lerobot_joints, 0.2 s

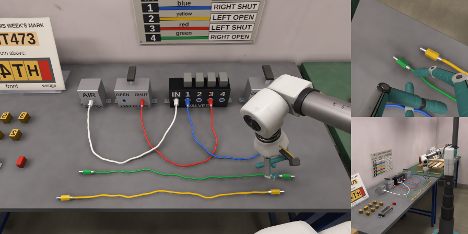R joints 58 85 -80 108 -120 84 129, 345 -534 907, -6 -39 -92, 14 91 -39, 44, tips 0 53 154, 14 7 200, -14 8 199. Torso joints 468. Base. Camera 40 -193 1594, 62 -7 -78, -13 -99 -2
{"j1.pos": 58.0, "j2.pos": 84.7, "j3.pos": -80.2, "j4.pos": 108.4, "j5.pos": -119.5, "j6.pos": 83.6, "j7.pos": 128.7, "grip.pos": 25, "thumb_x.pos": 0.0, "thumb_y.pos": 53.2, "thumb_z.pos": 154.1, "index_x.pos": 13.6, "index_y.pos": 7.4, "index_z.pos": 199.7, "middle_x.pos": -14.0, "middle_y.pos": 7.8, "middle_z.pos": 199.1, "t1.pos": 467.7, "forward.pos": 0.0, "left.pos": 0.0, "turn_left.pos": 0.0}

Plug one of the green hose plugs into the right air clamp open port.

{"j1.pos": 57.6, "j2.pos": 84.6, "j3.pos": -80.5, "j4.pos": 107.8, "j5.pos": -119.8, "j6.pos": 82.9, "j7.pos": 128.6, "grip.pos": 25, "thumb_x.pos": 0.0, "thumb_y.pos": 53.3, "thumb_z.pos": 154.5, "index_x.pos": 14.1, "index_y.pos": 7.9, "index_z.pos": 199.8, "middle_x.pos": -14.2, "middle_y.pos": 8.0, "middle_z.pos": 199.2, "t1.pos": 467.7, "forward.pos": 0.0, "left.pos": 0.1, "turn_left.pos": 0.0}
